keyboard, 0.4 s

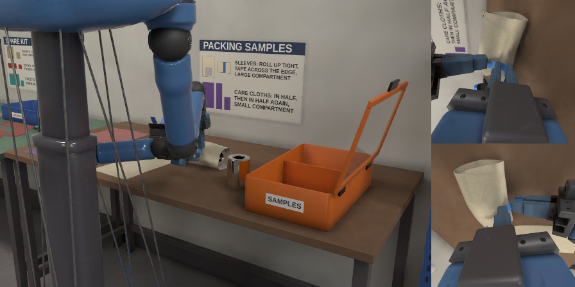R -58 469 1666, 8 99 12, -55 14 -83, 0. L -78 509 1639, 51 38 77, -20 93 -32, 14. Base. Camera 560, 0 27 96, 100 0 0

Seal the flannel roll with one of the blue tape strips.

R> d2 f5 w8 L> a3 r2 w3
